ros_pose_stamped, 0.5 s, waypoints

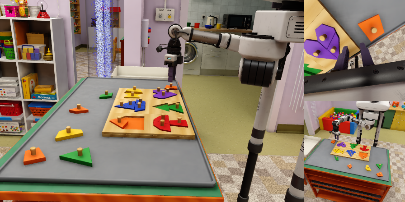R 470 -404 81, 0 0 -100, -42 -91 0, 28. Base. Camera 590 780 388, -2 -94 -34, -100 1 4
pose: {position: {x: 0.4696, y: -0.4039, z: 0.0807}, orientation: {x: -0.976, y: 0.216, z: -0.001, w: 0.002}}
gripper: {position: 0.0277}
base: {forward: 0.0000, left: 0.0000, turn_left: 0.000}

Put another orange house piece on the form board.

pose: {position: {x: 0.4507, y: -0.4562, z: 0.0705}, orientation: {x: -0.968, y: 0.251, z: 0.002, w: -0.001}}
base: {forward: 0.0001, left: -0.0001, turn_left: 0.000}
